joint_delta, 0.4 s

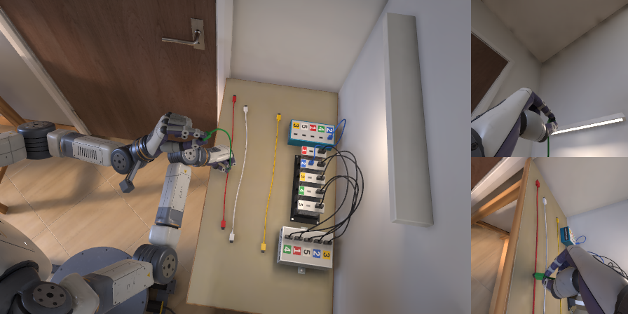R joints 32 11 -32 72 -19 -76 27, 656 -241 840, -3 -50 -87, 99 -12 4, 0, tips 15 39 124, 16 55 125, 7 44 70, -10 40 61, -21 40 55. L joints 50 -1 -66 91 94 32 -39, 535 -244 1277, 51 -86 8, -21 -22 -95, 0, tips 16 -37 124, 16 -56 126, 7 -45 62, -10 -44 56, -22 -42 51. Torso joints 771. Base. Camera 263 -493 2000, 35 20 -91, 57 -82 4

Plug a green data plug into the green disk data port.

R502501502510502491494500t500505499i500496499m500500497r500501498l500500500 L500500500500499500501500t501489496i502511496m500500500r500500500l500500500 B500500500
